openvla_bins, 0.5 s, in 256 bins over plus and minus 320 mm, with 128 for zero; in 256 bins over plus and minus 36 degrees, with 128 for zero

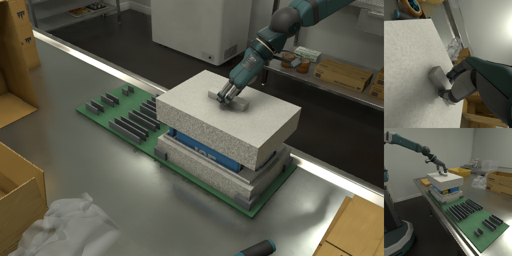R 102 -80 955, -34 58 74, -63 44 -63, 22, tips 15 27 124, 20 64 126, 4 65 125. Base. Camera 745, 2 -80 -60

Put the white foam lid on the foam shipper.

130 136 135 123 122 136 20 128 128 128 128 128 128 128 128 128 128 128 128
